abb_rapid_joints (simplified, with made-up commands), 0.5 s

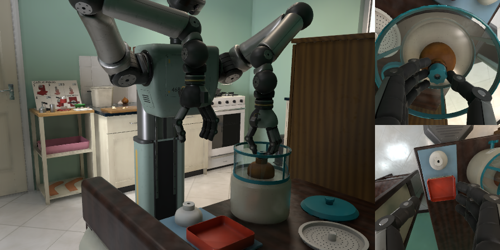R joints 132 35 -115 129 -69 26 92, 408 -147 1052, 0 0 -100, 0 100 0, 64, tips 0 -42 145, 23 40 146, 0 40 146, -23 40 146. L joints 128 22 -128 125 -53 17 -152, 426 111 970, 0 0 -100, -93 -36 -1, 29, tips 0 24 145, 23 -20 147, 0 -23 147, -23 -20 146. Torso joints 728. Base. Camera 1180 -646 1252, -84 51 -18, 52 85 0
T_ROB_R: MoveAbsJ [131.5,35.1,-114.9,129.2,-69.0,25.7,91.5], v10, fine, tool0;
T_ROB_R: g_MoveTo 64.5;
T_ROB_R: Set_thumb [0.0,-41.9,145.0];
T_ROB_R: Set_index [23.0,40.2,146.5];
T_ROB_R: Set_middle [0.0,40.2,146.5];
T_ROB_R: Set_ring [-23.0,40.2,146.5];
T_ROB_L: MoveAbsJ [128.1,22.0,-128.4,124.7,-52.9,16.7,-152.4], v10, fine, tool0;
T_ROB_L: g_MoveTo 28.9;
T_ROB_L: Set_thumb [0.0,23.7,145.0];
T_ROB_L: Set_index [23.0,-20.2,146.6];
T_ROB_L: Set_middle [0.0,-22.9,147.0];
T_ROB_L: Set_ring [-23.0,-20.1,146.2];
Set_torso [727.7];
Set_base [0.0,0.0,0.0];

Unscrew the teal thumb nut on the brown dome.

T_ROB_R: MoveAbsJ [131.5,35.0,-114.9,129.1,-69.0,25.7,91.5], v10, fine, tool0;
T_ROB_R: g_MoveTo 65.0;
T_ROB_R: Set_thumb [0.0,-41.6,145.2];
T_ROB_R: Set_index [23.0,40.6,146.5];
T_ROB_R: Set_middle [0.0,40.6,146.5];
T_ROB_R: Set_ring [-23.0,40.6,146.5];
T_ROB_L: MoveAbsJ [125.4,23.9,-124.9,124.6,-56.9,15.7,-118.3], v30, fine, tool0;
T_ROB_L: g_MoveTo 11.7;
T_ROB_L: Set_thumb [0.0,8.0,139.9];
T_ROB_L: Set_index [23.0,-13.5,144.4];
T_ROB_L: Set_middle [0.0,-13.5,144.0];
T_ROB_L: Set_ring [-23.0,-12.9,144.3];
